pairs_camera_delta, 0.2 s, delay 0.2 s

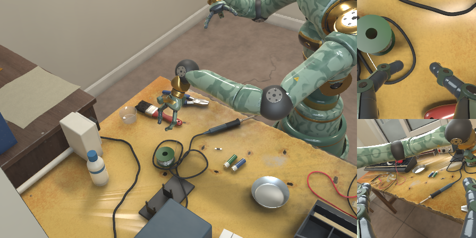R 130 -306 1090, 4 75 -66, -90 32 30, 83, tips 0 -50 96, 0 49 97. L -43 17 1024, -39 85 36, -61 -53 59, 24, tips 0 18 96, 0 -17 97. Camera 792, -7 -71 -70

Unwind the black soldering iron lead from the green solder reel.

R: position x=+0 y=+0 z=+0 rotation rx=+0.0 ry=+0.0 rz=+0.0 | L: position x=-8 y=+28 z=+14 grip=-1 thumb thumb_x=+0 thumb_y=+1 thumb_z=+0 index index_x=+0 index_y=-1 index_z=+0
